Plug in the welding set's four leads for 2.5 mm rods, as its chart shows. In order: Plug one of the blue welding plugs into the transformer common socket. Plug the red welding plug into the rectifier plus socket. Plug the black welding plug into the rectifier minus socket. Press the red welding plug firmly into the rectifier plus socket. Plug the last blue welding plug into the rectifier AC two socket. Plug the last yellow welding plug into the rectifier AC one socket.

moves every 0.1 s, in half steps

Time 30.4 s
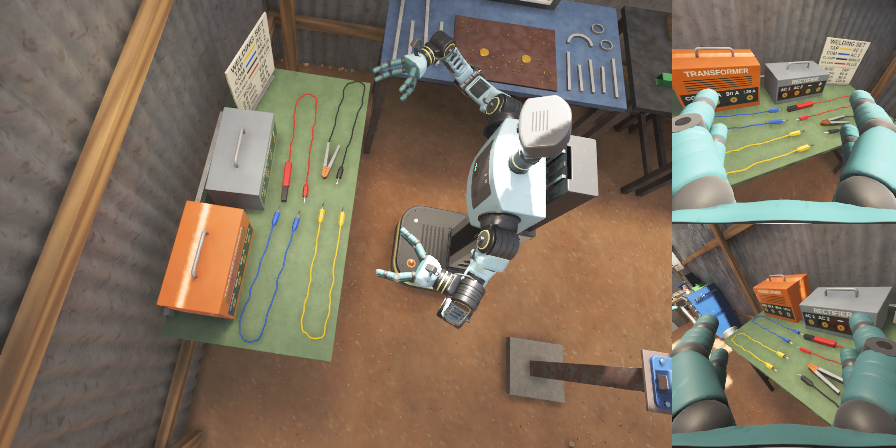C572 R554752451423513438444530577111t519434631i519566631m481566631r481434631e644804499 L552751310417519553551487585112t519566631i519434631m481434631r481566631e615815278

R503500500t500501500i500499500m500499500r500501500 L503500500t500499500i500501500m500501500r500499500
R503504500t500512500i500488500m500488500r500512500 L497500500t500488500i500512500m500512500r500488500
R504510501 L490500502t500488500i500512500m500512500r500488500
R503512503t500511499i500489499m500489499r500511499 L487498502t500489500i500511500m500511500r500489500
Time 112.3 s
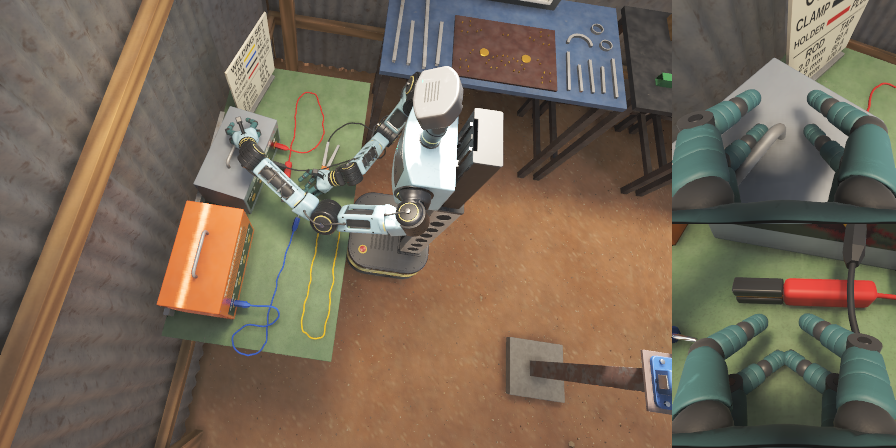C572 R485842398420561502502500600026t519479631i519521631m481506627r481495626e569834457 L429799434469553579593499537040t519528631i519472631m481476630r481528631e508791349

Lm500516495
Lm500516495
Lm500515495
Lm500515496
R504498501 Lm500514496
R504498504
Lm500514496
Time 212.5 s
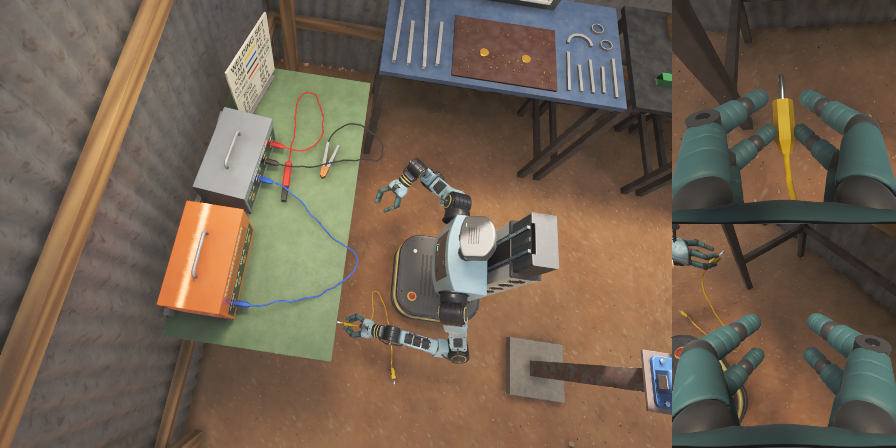C572 R571893401442560446432500573039t519472631i519528631m481528631r481472631e640926447 L538955274419555521525500597027t519521631i519479631m481486629r481517631e657933247

R500448500e500450500 L501448499e501448499
R500448500e500450500 L503448500e501448499
R501448499e500450500 L500448500e501450499
R503450500e503452500 L500452500e500450500
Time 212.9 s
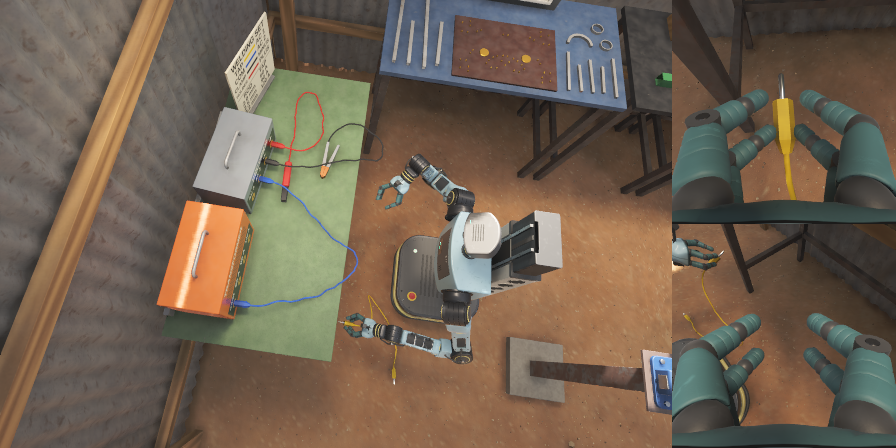C572 R571883401442560446432500573039t519472631i519528631m481528631r481472631e640916447 L538945274419555521525500597027t519521631i519479631m481486629r481517631e657924246

R503450500e501452499 L500450500e500450500
R500448500e500450500 L503448500e500450500
R500450500e500450500 L503448500e501450501
R500452500e503452500 L500452500e500450500
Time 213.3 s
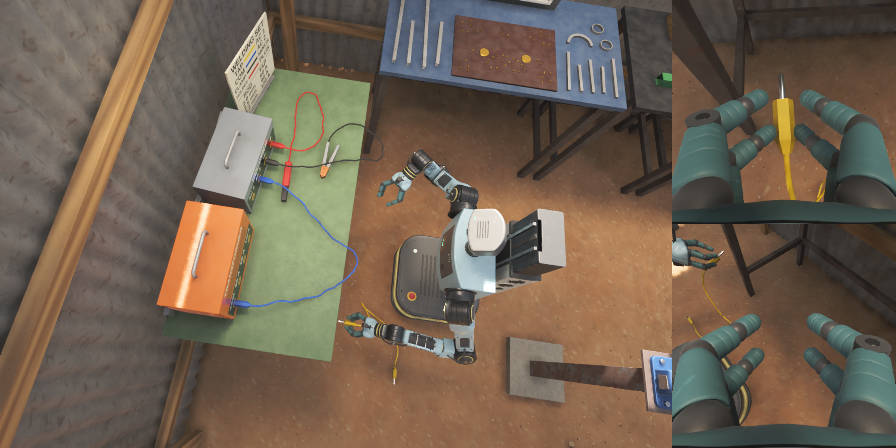C572 R571874401442560446432500573039t519472631i519528631m481528631r481472631e640907447 L538936274419555521525500597027t519521631i519479631m481486629r481517631e657915246

R503448500e500450500 L500450500e500450500
R503448500e500450500 L500448500e500450500
R503450500e501452499 L501448499e500450500
R501448499e500450500 L501448499e501450499
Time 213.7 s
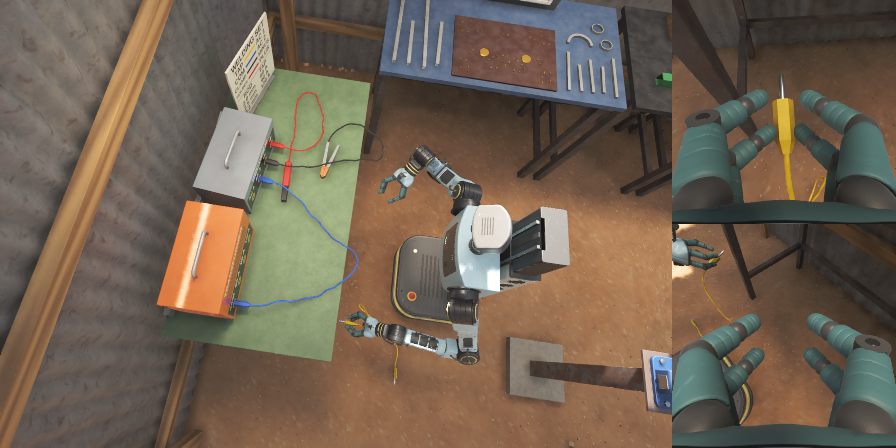C572 R571865401442560446432500573039t519472631i519528631m481528631r481472631e640898446 L538927273419555521525500597027t519521631i519479631m481486629r481517631e657906247

R501448499e500450500 L503448500e501450499
R500450500e500450500 L501450501e500450500
R501452501e501452499 L501452501e500450500
R501448501e500450500 L500448500e500450500
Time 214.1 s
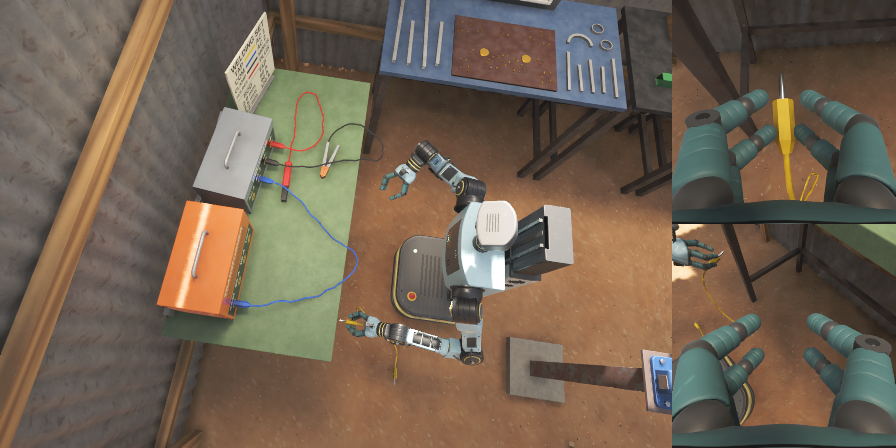C572 R571857401442560446432500573039t519472631i519528631m481528631r481472631e640889446 L538920274419555521525500597027t519521631i519479631m481486629r481517631e657896246

R503448500e500450500 L501448499e500450500
R501450499e501452499 L501450499e500450500
R501450499e500450500 L501450499e500450500
R501450499e501452499 L501450501e500450500
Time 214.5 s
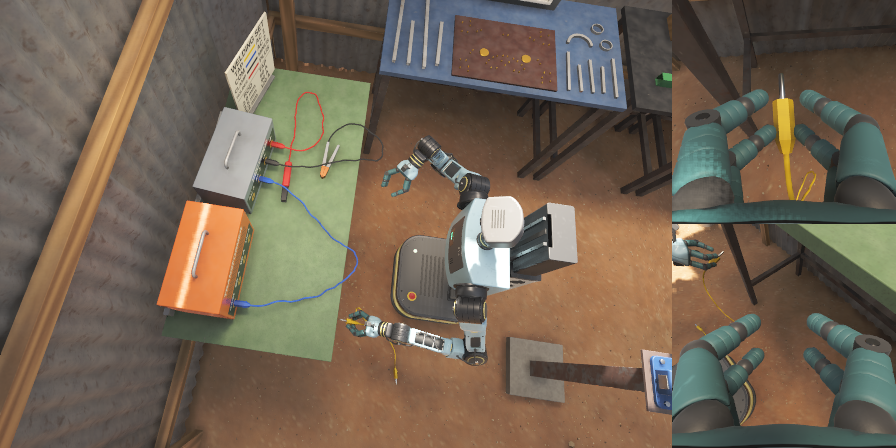C572 R571847401442560446432500573039t519472631i519528631m481528631r481472631e640880446 L538909273419555521525500597027t519521631i519479631m481486629r481517631e657887247

R503448500e500450500 L501448501e500450500
R503448500e500450500 L501448501e500450500
R503448500e500450500 L501448499e500450500
R500450500e500450500 L501448499e500450500
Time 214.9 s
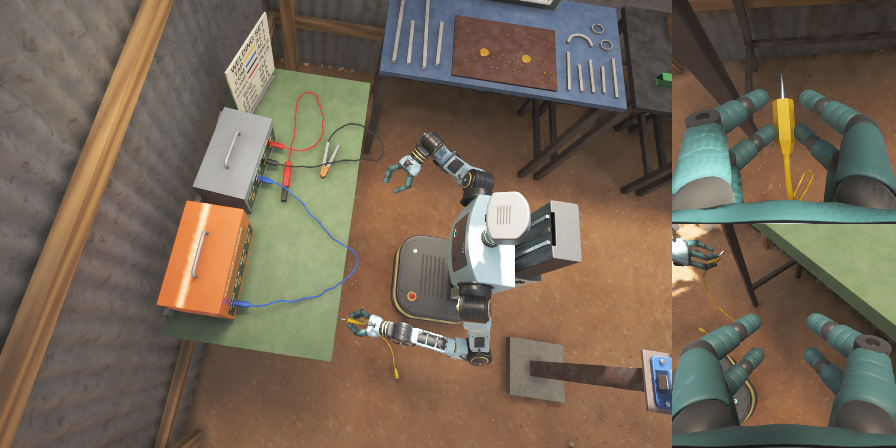C572 R571838401442560446432500573039t519472631i519528631m481528631r481472631e640871446 L538900274419555521525500597027t519521631i519479631m481486629r481517631e657878247

R500450500e503452500 L501450499e500450500
R503450500e503450500 L500448500e500450500
R503448500e500450500 L501448501e500448500
R503446500e500448500 L501446501e501448499
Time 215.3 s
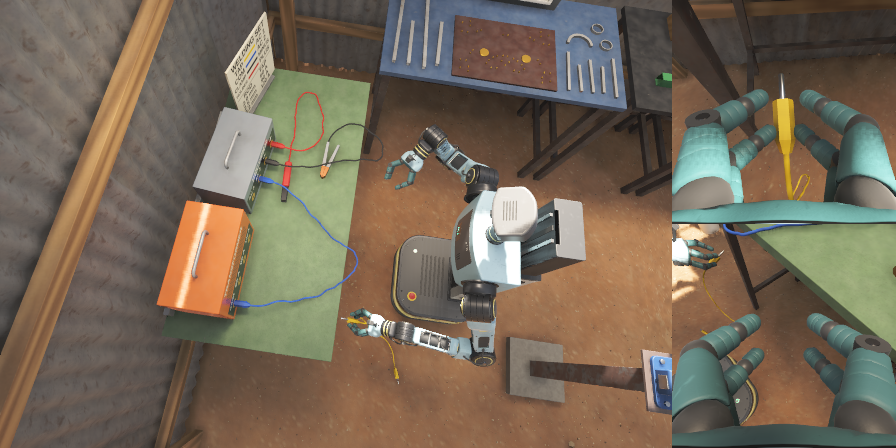C572 R571830401442560446432500573039t519472631i519528631m481528631r481472631e640862446 L538892274419555521525500597027t519521631i519479631m481486629r481517631e657869247

R501446499e500448500 L503446500e501448499
R501448499e500448500 L501446499e501448499
R503448500e500450500 L501448499e500448500
R503450500e501452499 L501450499e500450500
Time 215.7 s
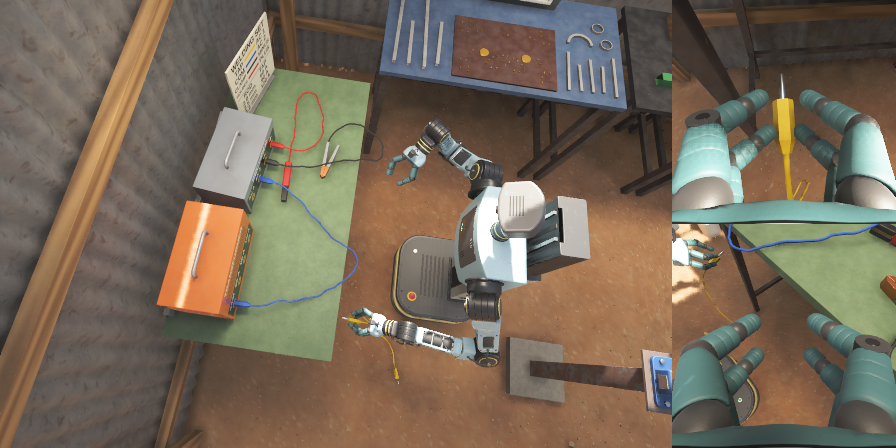C572 R571821401442560446432500573039t519472631i519528631m481528631r481472631e640852446 L538883274419555521525500597027t519521631i519479631m481486629r481517631e657860246

R503456500e505456497 L500456500e501450501
R500462500e510460492 L501462501e501452501
R500470500e508468494 L503470500e501462501
R503478500e504478498 L503478500e503474500
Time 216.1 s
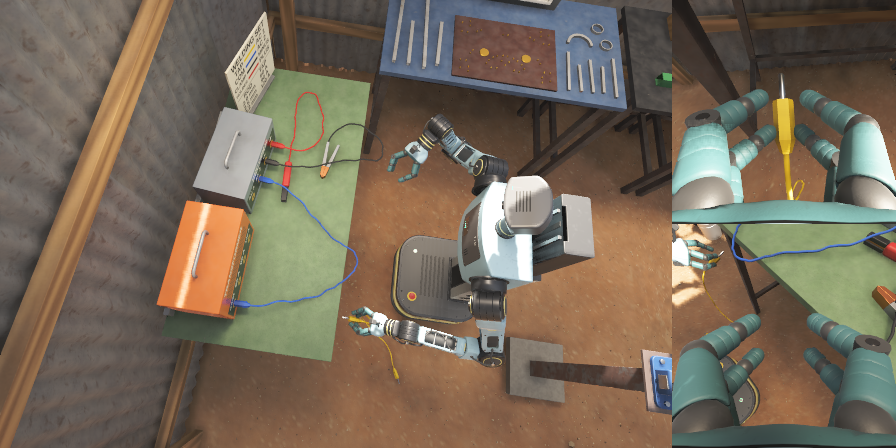C572 R571814401442560446432500573039t519472631i519528631m481528631r481472631e641845445 L538876274419555521525500597027t519521631i519479631m481486629r481517631e657851247

Re500488500 L501486499e500488500
Le499496499
R501496499
hold
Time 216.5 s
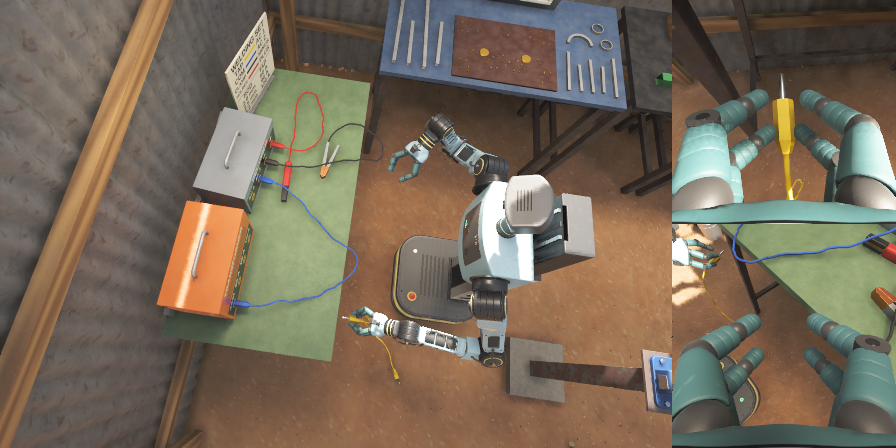C572 R571812401442560446432500573039t519472631i519528631m481528631r481472631e641844445 L538874273419555521525500597027t519521631i519479631m481486629r481517631e657850247

hold
hold
hold
hold
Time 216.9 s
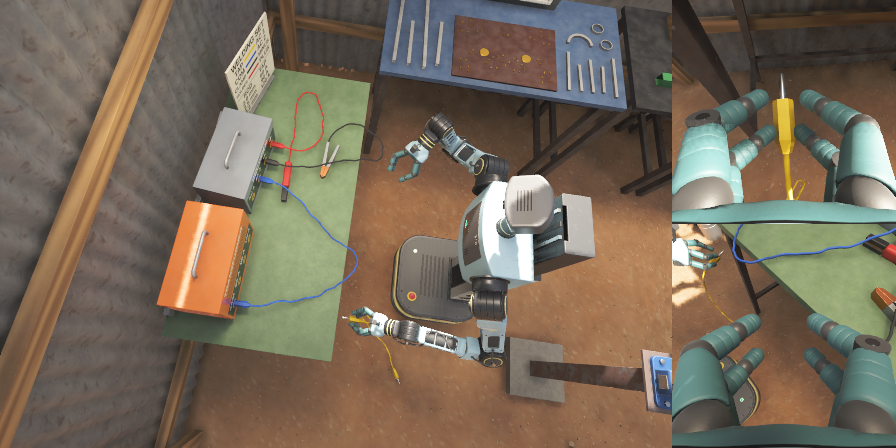C572 R571812401442560446432500573039t519472631i519528631m481528631r481472631e641843446 L538874273419555521525500597027t519521631i519479631m481486629r481517631e657850247

R503494500 L503494500
R503486500e500488500 L503486500e500486500
R503474500e501474499 L503474500e500472500
R503460500e503460497 L501460501e500458500
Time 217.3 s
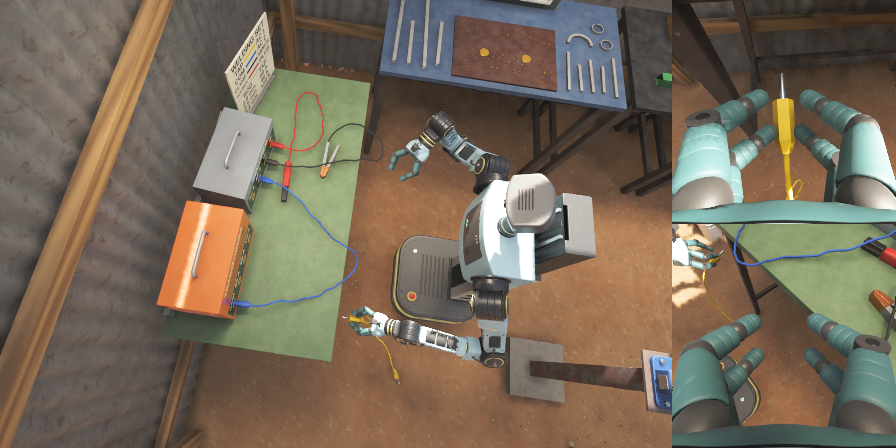C572 R571809401442560446432500573039t519472631i519528631m481528631r481472631e641841446 L538871273419555521525500597027t519521631i519479631m481486629r481517631e658848247

R503450500e500452500 L501450501e500452500
R503440500e493444505 L500438500e499450499
R500436500e490440508 L501436499e499450499
R500440500e495444506 L501440499e500450497
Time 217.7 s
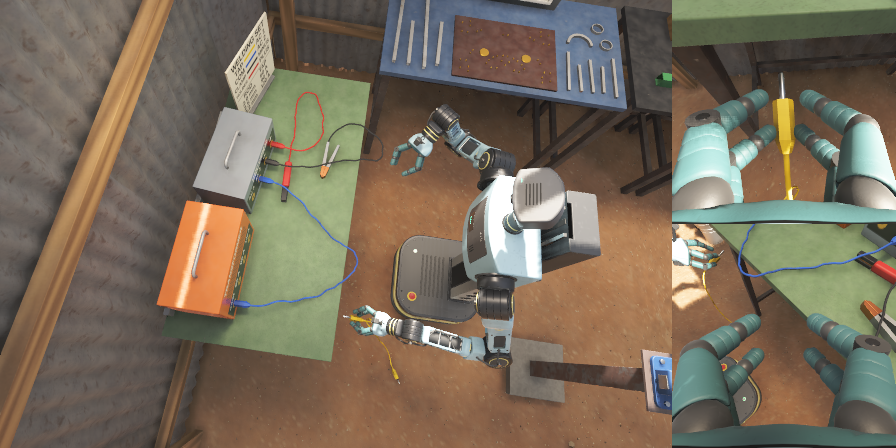C572 R571798401442560446432500573039t519472631i519528631m481528631r481472631e640832446 L538861274419555521525500597027t519521631i519479631m481486629r481517631e657839247

R503446500e499448501 L503446500e501450499
R503448500e500452500 L503448500e500450500
R503452500e503452497 L503452500e500450500
R503450500e501452499 L501450499e500450500
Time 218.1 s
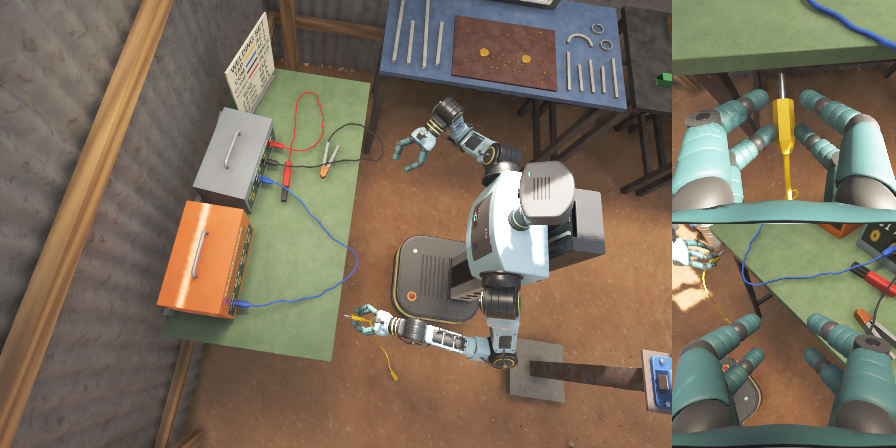C572 R571789401442560446432500573039t519472631i519528631m481528631r481472631e640822447 L538852274419555521525500597027t519521631i519479631m481486629r481517631e657830246

R503450500e500450500 L500450500e500450500
R503450500e501452499 L500450500e500450500
R501448499e500448500 L503446500e500450500
R501446499e499448501 L503446500e501448499
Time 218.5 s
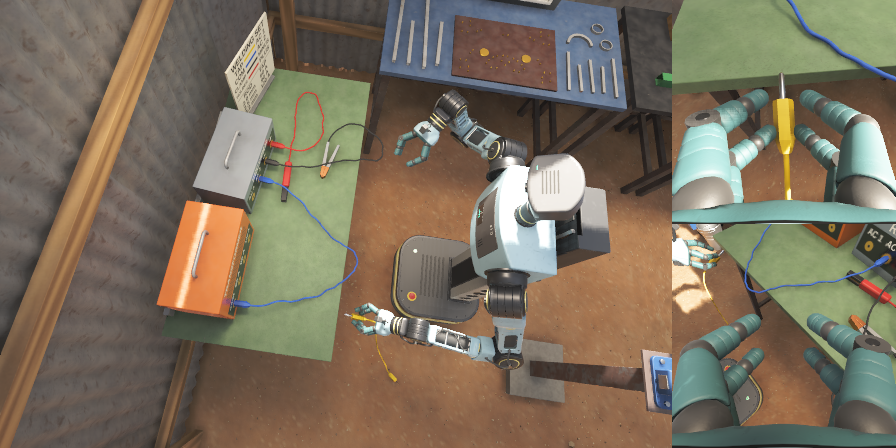C572 R571780401442560446432500573039t519472631i519528631m481528631r481472631e640813446 L538842274419555521525500597027t519521631i519479631m481486629r481517631e657821246

R503448500e500448500 L503448500e501448499
R503450500e503452500 L503452500e500450500
R503452500e501452499 L503450500e500450500
R503448500e500450500 L501448499e500452500
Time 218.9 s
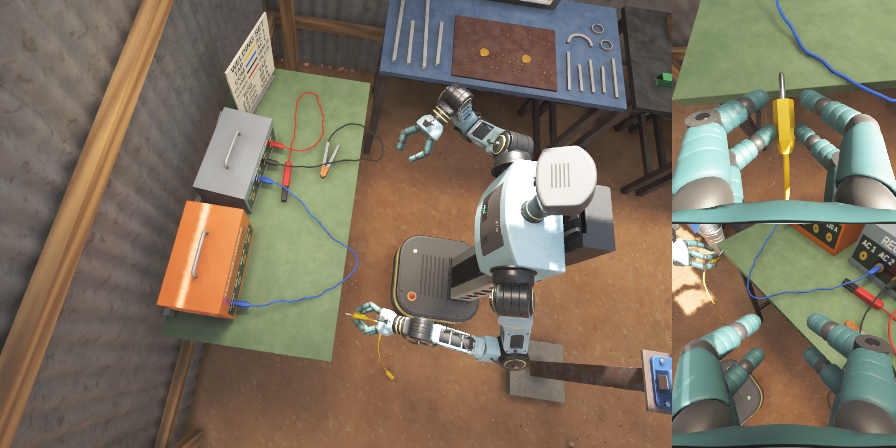C572 R571771401442560446432500573039t519472631i519528631m481528631r481472631e640804446 L538833274419555521525500597027t519521631i519479631m481486629r481517631e657811246

R503450500e500450500 L501448499e500450500
R503450500e501452499 L500450500e500450500
R501456499e507456495 L501456501e501450501
R503464500e510462492 L503464500e501454501
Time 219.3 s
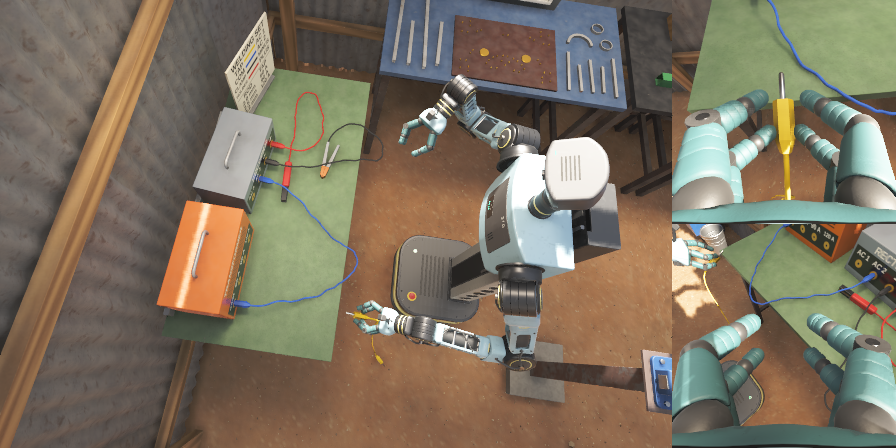C572 R571763401442560446432500573039t519472631i519528631m481528631r481472631e640795446 L538826274419555521525500597027t519521631i519479631m481486629r481517631e657802247

R503478500e508476494 L503476500e501468501
hold
hold
hold
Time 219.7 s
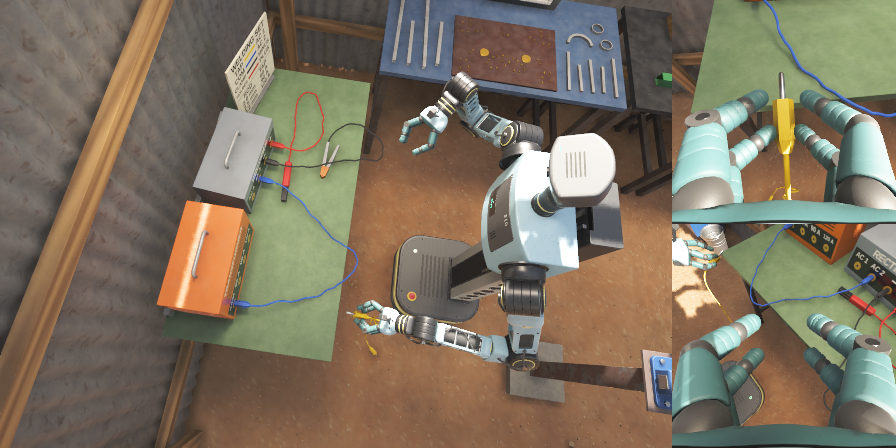C572 R571761401442560446432500573039t519472631i519528631m481528631r481472631e641792445 L538823274419555521525500597027t519521631i519479631m481486629r481517631e657798247

hold
hold
hold
hold
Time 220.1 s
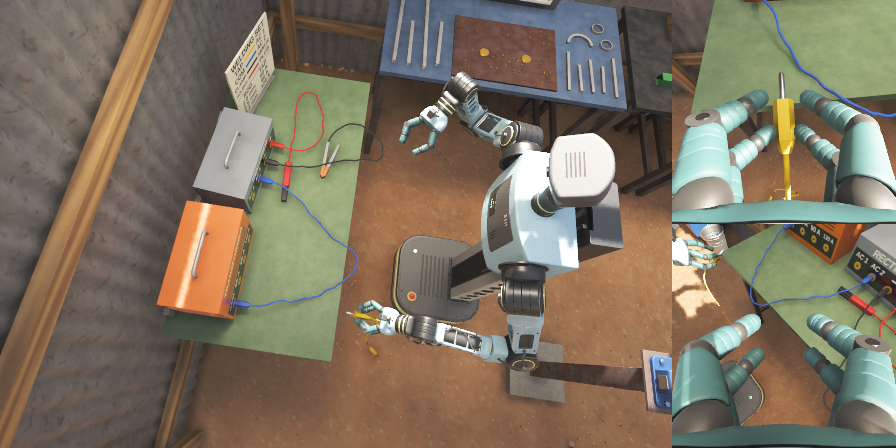C572 R571761401442560446432500573039t519472631i519528631m481528631r481472631e641792445 L538823274419555521525500597027t519521631i519479631m481486629r481517631e657798247

hold
hold
hold
L514490494500496503500
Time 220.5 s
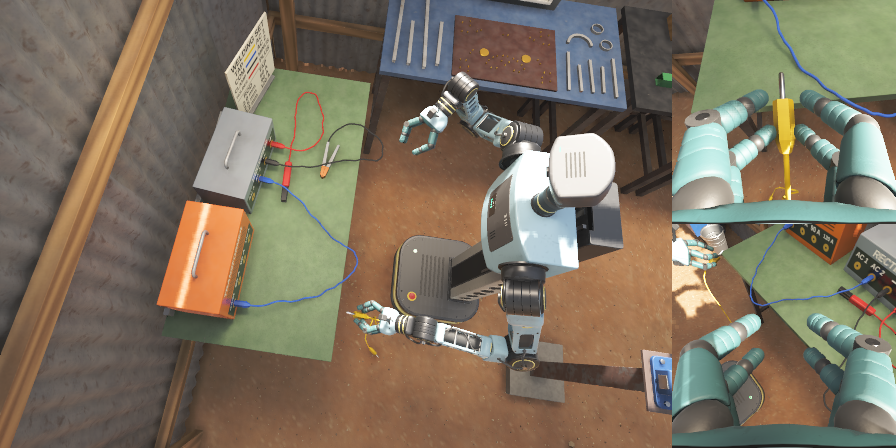C572 R571761401442560446432500573039t519472631i519528631m481528631r481472631e641792445 L538823274419555521525500597027t519521631i519479631m481486629r481517631e657798247

L523480489500494503500
L526472483502492504500
L523468480502492504500
L516466476500492506500
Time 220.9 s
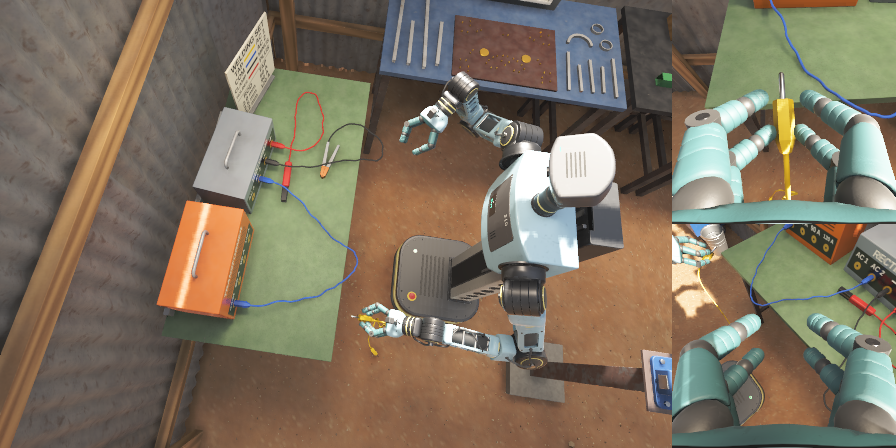C572 R571761401442560446432500573039t519472631i519528631m481528631r481472631e641792445 L542818270417552517520500598027t519521631i519479631m481486629r481517631e663797248

L510464474500492506500
L501462472500490506500
L495458466502490507500
L488454460502490507500
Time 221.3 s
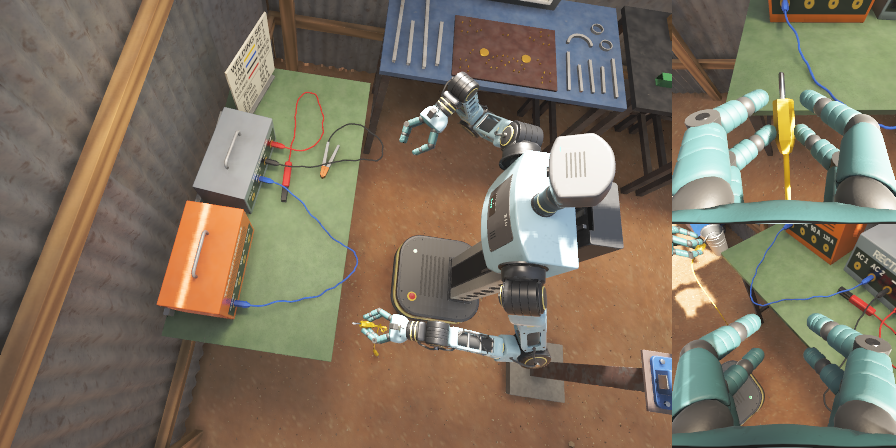C572 R571761401442560446432500573039t519472631i519528631m481528631r481472631e641792445 L542811265414549513514500599027t519521631i519479631m481486629r481517631e664796249

L483450456500492508500
R501498499 L481446456500492508500
L481440456499492510500e481498483
L484428458501490511500e481498483
